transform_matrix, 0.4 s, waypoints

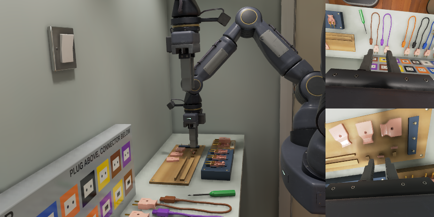R 480 -173 53, -1 1 -100, -8 -100 -1, 25. L 413 269 326, -1 0 -100, 0 100 0, 30. Base. Camera 269 1054 417, 25 -95 -18, -97 -25 -5
right matrix: 0.997 -0.082 -0.007 0.480 -0.082 -0.997 0.007 -0.173 -0.007 -0.007 -1.000 0.053; gripper: 0.025
left matrix: -1.000 0.001 -0.006 0.413 0.001 1.000 -0.003 0.269 0.006 -0.003 -1.000 0.326; gripper: 0.030
base: 0.000 0.000 0.000

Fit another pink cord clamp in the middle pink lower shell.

right matrix: 0.996 -0.090 0.001 0.482 -0.090 -0.996 0.003 -0.176 0.001 -0.003 -1.000 0.029
left matrix: -1.000 0.001 -0.006 0.413 0.001 1.000 -0.004 0.269 0.006 -0.004 -1.000 0.326
